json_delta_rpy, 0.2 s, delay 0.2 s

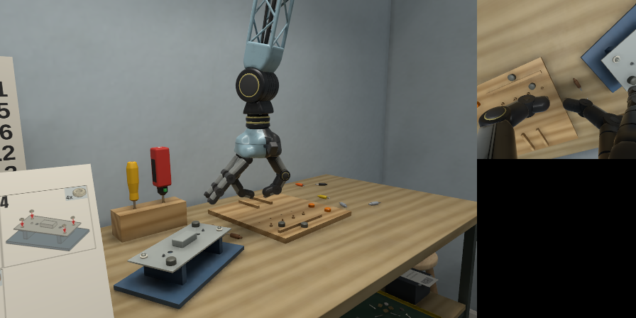R 625 -252 107, 1 -1 -100, 75 66 0, 21, tips 0 -24 158, 30 125 157, 0 21 160, -30 122 159. Camera 297 537 349, 43 -89 -17, -90 -43 -2

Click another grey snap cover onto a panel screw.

{"arm": {"position": {"x": -9.2, "y": -11.3, "z": -25.8}, "rotation": {"roll": 0.2, "pitch": 0.1, "yaw": 5.3}, "ring": {"ring_x": 0.0, "ring_y": 1.0, "ring_z": -1.1}}}
